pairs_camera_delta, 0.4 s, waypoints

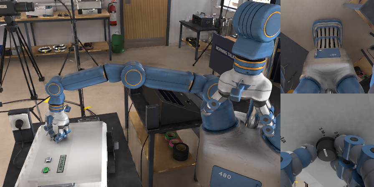R -357 174 1072, -10 94 34, 91 23 -35, 18, tips 0 -24 116, 16 18 118, -15 15 119. L 228 53 586, 0 89 46, -86 -23 45, 115, tips 0 72 116, 15 -71 117, -15 -71 117. Camera 1658, 0 -89 -46

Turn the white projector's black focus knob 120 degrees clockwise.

R: position x=+0 y=+0 z=+0 grip=-17 thumb thumb_x=+0 thumb_y=+6 thumb_z=-2 index index_x=-1 index_y=-5 index_z=-2 middle middle_x=+1 middle_y=-3 middle_z=-3 | L: position x=+0 y=+0 z=+0
